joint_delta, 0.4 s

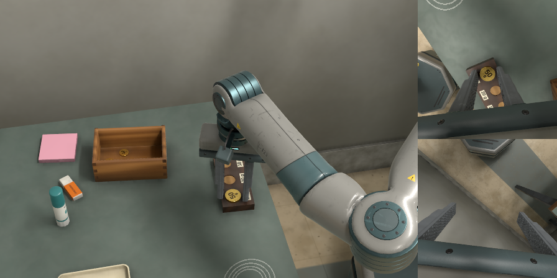R joints 95 6 -85 99 -84 95 -87, 515 86 219, 0 0 -100, 0 100 0, 128. L joints -36 66 37 117 72 -97 -40, 337 604 34, 0 0 -100, 79 62 0, 39. Torso joints 691. Camera -227 1238 1057, 49 -49 -72, -70 -71 1

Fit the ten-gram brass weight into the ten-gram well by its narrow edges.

R500500500499500500499500 L557601472439579501516488
